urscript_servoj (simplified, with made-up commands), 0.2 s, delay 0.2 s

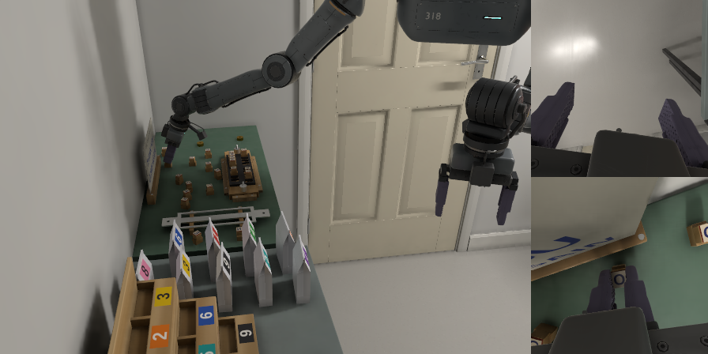R joints 4 36 97 36 -1 -51 -22, 61 -876 39, 10 -36 -93, -96 -27 0, 15. L joints 34 -14 -17 78 -3 -114 25, 565 29 291, 0 0 -100, 0 -100 0, 94. Torso joints 670. Base. Camera 1365 -96 773, -83 -27 -48, -30 95 -2
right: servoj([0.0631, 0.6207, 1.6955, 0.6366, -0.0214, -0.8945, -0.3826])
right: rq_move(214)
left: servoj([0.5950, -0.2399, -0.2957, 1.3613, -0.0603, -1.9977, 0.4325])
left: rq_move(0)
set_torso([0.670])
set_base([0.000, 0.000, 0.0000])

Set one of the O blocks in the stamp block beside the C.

right: servoj([0.0751, 0.5184, 1.6928, 0.9008, -0.0359, -1.0569, -0.3798])
right: rq_move(231)
left: servoj([0.5941, -0.2389, -0.2954, 1.3632, -0.0606, -1.9988, 0.4321])
